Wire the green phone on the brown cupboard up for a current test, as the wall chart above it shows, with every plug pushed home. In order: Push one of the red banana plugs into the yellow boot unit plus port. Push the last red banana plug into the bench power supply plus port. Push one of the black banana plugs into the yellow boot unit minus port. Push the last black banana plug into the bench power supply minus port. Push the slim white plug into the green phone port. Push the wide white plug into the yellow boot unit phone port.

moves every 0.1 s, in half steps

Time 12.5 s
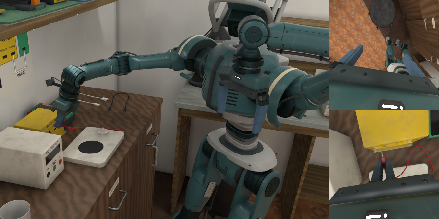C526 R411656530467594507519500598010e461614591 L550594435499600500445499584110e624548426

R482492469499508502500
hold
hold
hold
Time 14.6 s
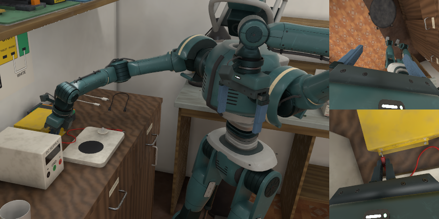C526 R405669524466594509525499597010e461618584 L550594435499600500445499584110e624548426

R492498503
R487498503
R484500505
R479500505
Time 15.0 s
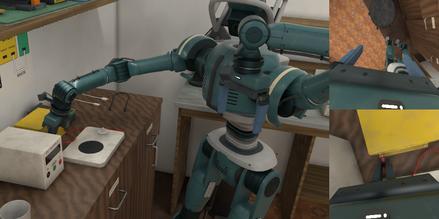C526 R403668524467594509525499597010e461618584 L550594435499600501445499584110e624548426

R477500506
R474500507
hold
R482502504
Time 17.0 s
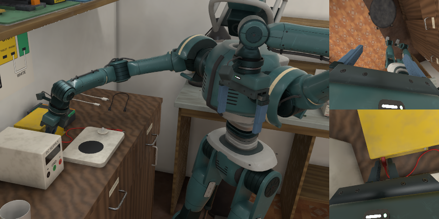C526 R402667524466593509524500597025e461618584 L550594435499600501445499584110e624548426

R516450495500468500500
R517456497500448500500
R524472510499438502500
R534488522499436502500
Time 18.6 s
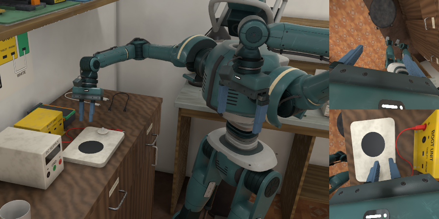C526 R434657543500591459400500501026e478606628 L550594435499600501445499584110e624548426

R546500533498436499500
R545500534498434499500
R545500534498434499500
R544500536498436499500
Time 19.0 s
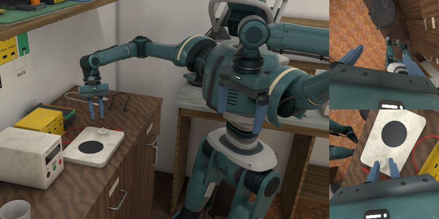C526 R444657551520590462411500454026e481605630 L550594435499600501445499584110e624548426

R546502537498436499500
R544502536499434497500
R543506538499434497500
R542510537499436497500
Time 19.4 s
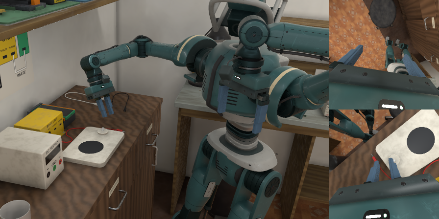C526 R454657559536590475443500418026e482605631 L550594435499600501445499584110e624548426

R542514537499436497500
R538520535499438497500
R534526531499452497500
R524528523500470500500
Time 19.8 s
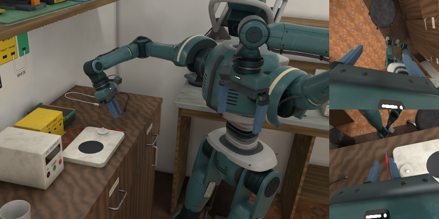C526 R462661566545589492483500401026e482605631 L550594435499600501445499584110e624548426

R513518514500486500500
R504506505
hold
hold
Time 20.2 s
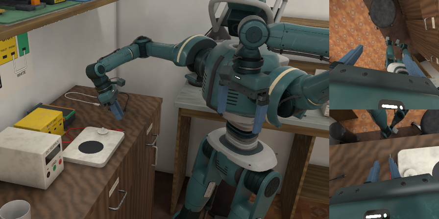C526 R464664568546589495489500401026e482605632 L550594435499600501445499584110e624548426

R496514494500512500496
R496530487500522500500
R497540485500526500500
R494542486501526503500e498498499
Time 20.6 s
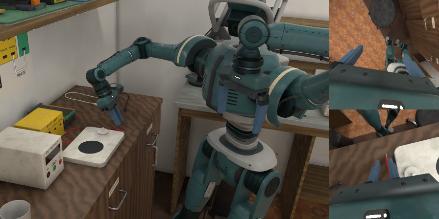C526 R463671566544589488474500403022e482606632 L550594435499600501445499584110e624548426

R496538491501516503500
R497530496499506502500
R503530499
R500526500
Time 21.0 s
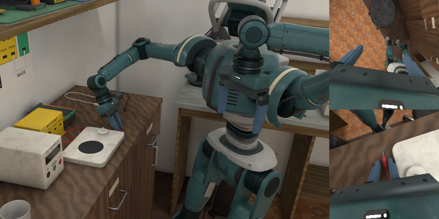C526 R463677565543589486469500405022e482607631 L550594435499600501445499584110e624548426

R500514500500500500500
hold
hold
R500504500500500500478
R500502500
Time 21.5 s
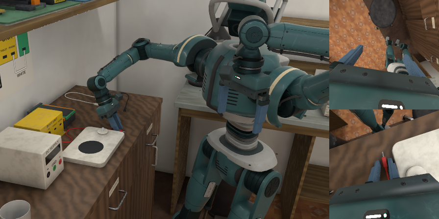C526 R463678565543589486469500405017e482607631 L550594435499600501445499584110e624548426

hold
hold
hold
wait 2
R500478500500504500500
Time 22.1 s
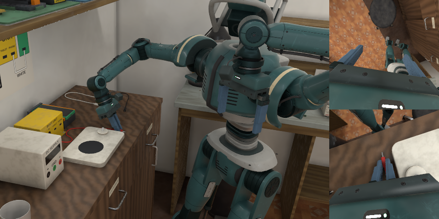C526 R463678564543589486469500405010e482607631 L550594435499600501445499584110e624548426

R496452498500512500500
R492438494500530500500
R488434489501548498500
R483432485501558498500
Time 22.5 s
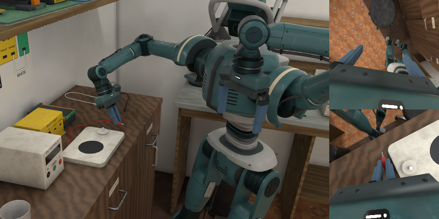C526 R461666563539589477449500414010e485603635 L550594435499600501445499584110e624548426

R481434484500560500500
R479436480500560500500
R477440475500560500500
R475446465500560500500
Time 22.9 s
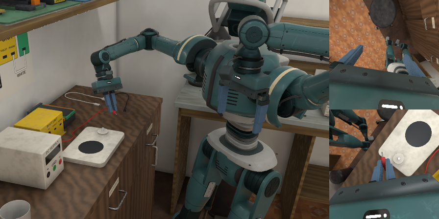C526 R457652559525589463417500445010e490597638 L550594435499600501445499584110e624548426

R475456453500558500500
R476468443500560500500
R476480436500560500500
R477492434500560500500
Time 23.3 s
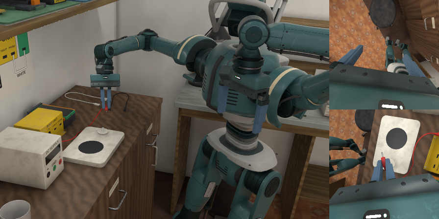C526 R451645547506590456401500486010e487599636 L550594435499600500445499584110e624548426

R477498434499560502500
R477502434499560502500
R480504434500560500500
R481504436500560500500e453528442
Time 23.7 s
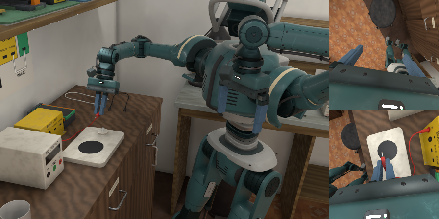C526 R447645533486590458405500530010e478606627 L550594435499600500445499584110e624548426

R481504436500560500500e451526432
R480504438500560500500e452526423
R481504436500560500500
R482504435499560502500
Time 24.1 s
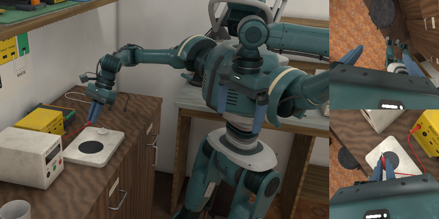C526 R442646520469590468427499569010e468611611 L549594436499600500445499584110e624548426

R482506435497560501500
R481512441500560500500
R479514444500560500500
R479516444500560500500
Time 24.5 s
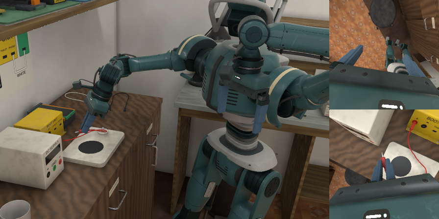C526 R438648506458589485465500594010e461616588 L550594435499600500445499584110e624548426

R481518445500560500500
R482520443499560502500e501504397
R481522445501556503500
R483520451501544503500
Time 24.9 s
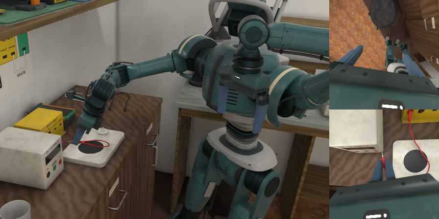C526 R434652496455589502503499600010e461618566 L550594435499600500445499584110e624548426

R486518457499528502500
R492510476497512501500
R497504492
hold
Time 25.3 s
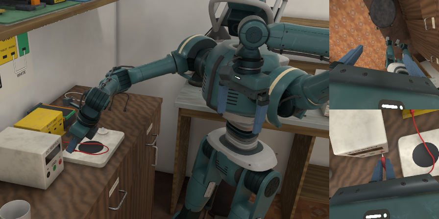C526 R432655488456589510521500598010e463618557 L550594435499600500445499584110e624548426

hold
R498530499
R495558497
R492564498
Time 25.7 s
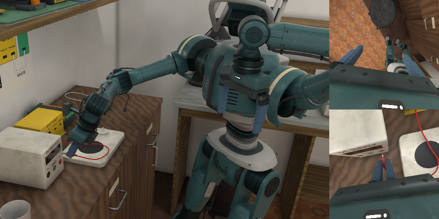C526 R431661488456589510521500598010e464621557 L550594435499600501445499584110e624548426

R491550500
R496528500
R498508499
R500500500
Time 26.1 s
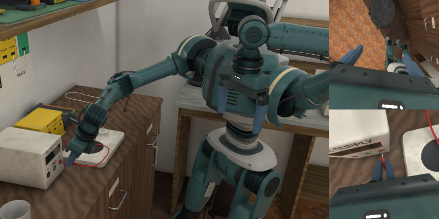C526 R430668488456589510521500598010e465624557 L550594435499600501445499584110e624548426

R500500500500502500500
hold
hold
R497498501
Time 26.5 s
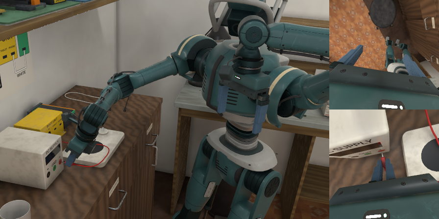C526 R430668488456589510522500598010e465624557 L550594435499600501445499584110e624548426

R495498502
R492498503
R487500503
R483500503
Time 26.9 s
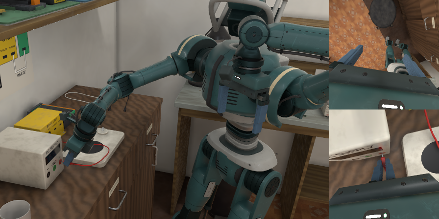C526 R428668488456589510522500598010e465624557 L550594435499600501445499584110e624548426

R479500505
R477500506
R475500505
R478502504
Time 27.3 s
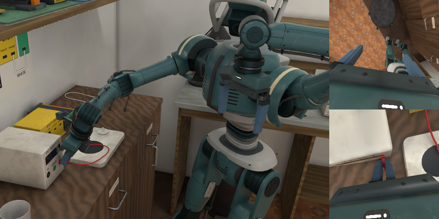C526 R426668489457590510522499598010e465623557 L550594435499600500445499584110e624548426

hold
hold
hold
R492500503
R500498500
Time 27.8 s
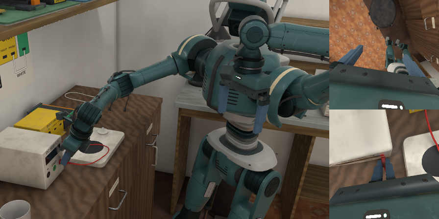C526 R426668489457590510522500598010e465623557 L550594435499600501445499584110e624548426

R502498501
R502498501
hold
hold
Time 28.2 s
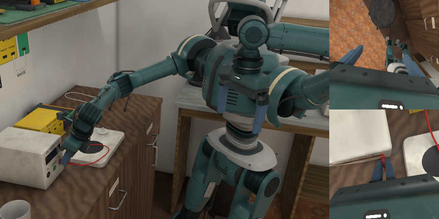C526 R426668489456589510522500598010e465624557 L550594435499600501445499584110e624548426

R500498500500500500514
R500498500500500500511
R500500500
hold
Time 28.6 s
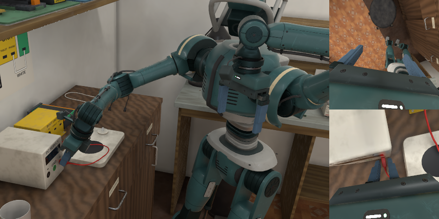C526 R426667489456589510522500598021e465623557 L550594435499600501445499584110e624548426

hold
hold
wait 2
R513472497500496500505e493484505
R522446500500490500500e487474512
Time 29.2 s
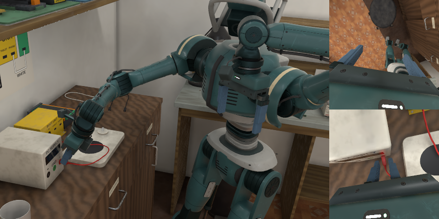C526 R427666488456589509521500598024e464622558 L550594435499600501445499584110e624548426

R527444525499478497500
R527464557500468496500
R525484583501464494500
R524496593501462494500
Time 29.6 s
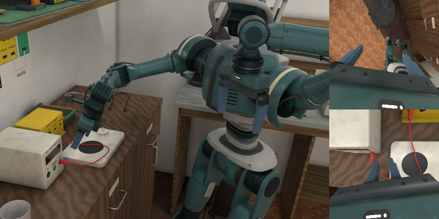C526 R433657502457590498496500600026e461620573 L550594435499600501445499584110e624548426

R525500596501462494500
R525502596501462494500
R525502596503462495500
R527502597503464495500
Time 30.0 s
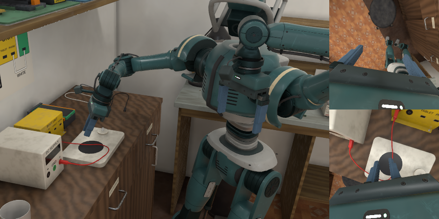C526 R439657522462592488468500595026e465618600 L550594435499600501445499584110e624548426

R527502597501464494500
R525500596501462494500
R525500596502464496500
R527502597504464497500
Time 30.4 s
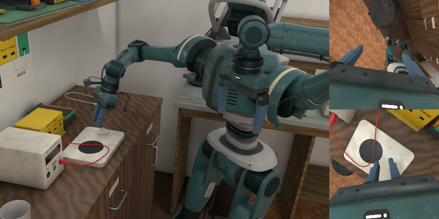C526 R444657543469593479443500582026e477609625 L550594435499600501445499584110e624548426

R527500597505462496500
R527500597503462495500
R527500597502464496500
R526500599504464497500e590434548
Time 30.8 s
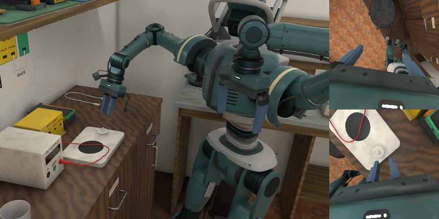C526 R450657564478594474423500564026e495592642 L550594435499600501445499584110e624548426

R526500599505462496500
R524500598504462497500
R526500599505462498500
R526500599505462498500
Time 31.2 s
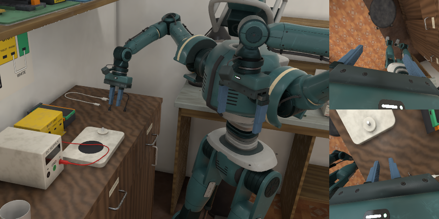C526 R456657586488595472408500539026e513581648 L550594435499600501445499584110e624548426

R526502599505462498500
R526504599505462498500
R526512599505462498500
R524520593504462500500
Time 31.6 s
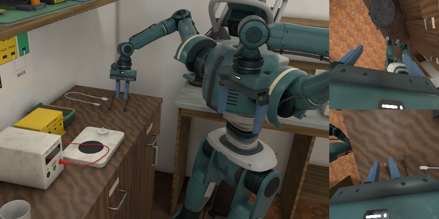C526 R461659607496596473401500513026e526576650 L550594435499600501445499584110e624548426

R520532575503470499500
R514538552503482499500
R508526529503490499500
hold
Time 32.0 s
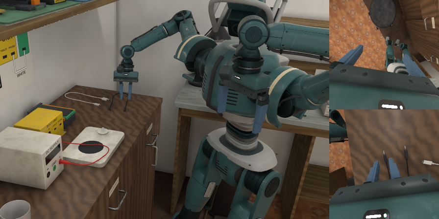C526 R463665617500597474400500500026e528577651 L550594435499600501445499584110e624548426

hold
hold
R498526499
R498552499
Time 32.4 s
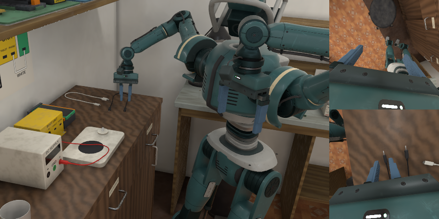C526 R463667617500597474400500500026e527578651 L550594435499600501445499584110e624548426

R498558499
R500550500502502501500
R500538500e486516502
R500524500
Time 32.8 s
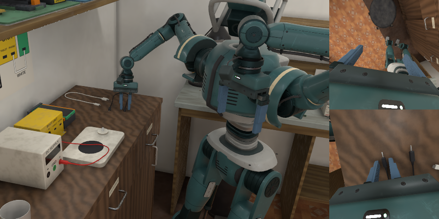C526 R463678617500597475400500501026e522581651 L550594435499600501445499584110e624548426

hold
R500504500
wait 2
R499500502
R498498504
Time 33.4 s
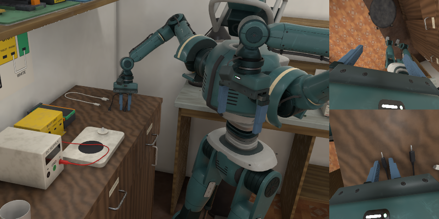C526 R463678617500597475400500501026e522582651 L550594435499600501445499584110e624548426

R498500508
R499502506
hold
R499502502
hold
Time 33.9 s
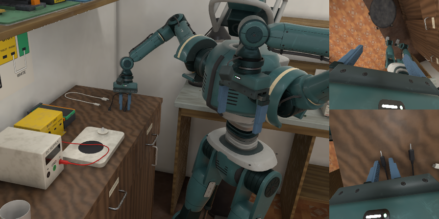C526 R463678618500597474400500501026e522582651 L550594435499600501445499584110e624548426

hold
R499502502500500500474
hold
hold
hold
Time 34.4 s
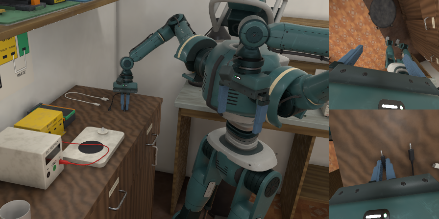C526 R463678618500597474400500501011e522582651 L550594435499600501445499584110e624548426

hold
hold
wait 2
R496478487500504500500
R491456473500510500500
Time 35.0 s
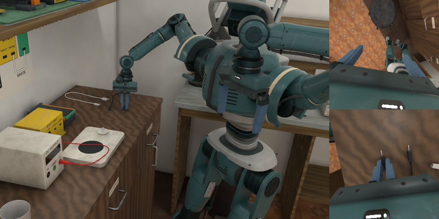C526 R462675616499597475400500503010e522581651 L550594436499600500445499584110e624548426

R487454455500522500500
R481464441500532500500
R477476434500536500500
R477482432500538500500
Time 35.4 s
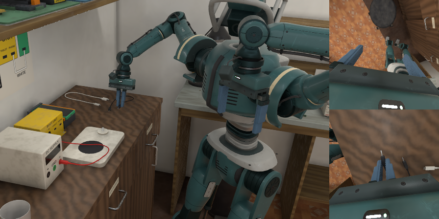C526 R458668604493597476404500526010e521579650 L550594435499600500445499584110e624548426

R477484430498538499500
R477484430498538499500
R477486430500538500500
R477486432499538502500
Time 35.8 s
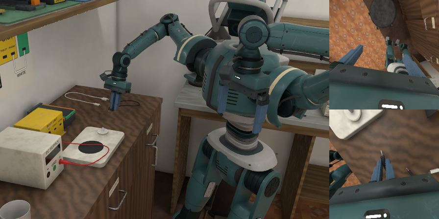C526 R453665588487597479415500552010e512581648 L550594435499600500445499584110e624548426

R476486434500538500500
R472486432500540500500
R468488434500540500500
R465488437498538499500
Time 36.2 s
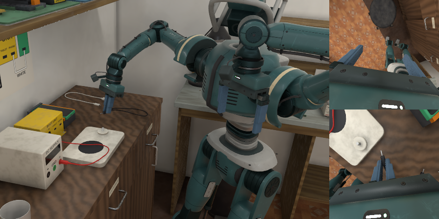C526 R447662574481597483433500575010e500589644 L550594435499600500445499584110e624548426

R459488439499538502500
R458490442499538502500
R455492443500538500500
R453492447500538500500
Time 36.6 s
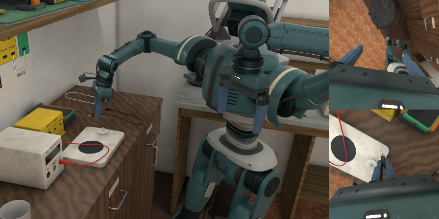C526 R438660561477597489457500590010e486600636 L550594435499600500445499584110e624548426

R450492448500538500500
R448492448500538500500e443534435
R448490448501536503500
R450490448501538503500
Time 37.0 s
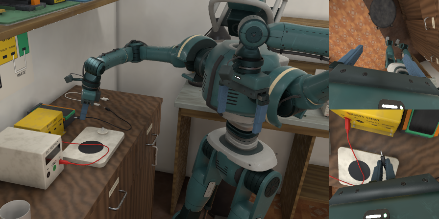C526 R427658550475597496484500599010e474608622 L550594435499600500445499584110e624548426

R452492449500538500500
R450492449500538500500
R448492448499536502500
R450492449499536502500
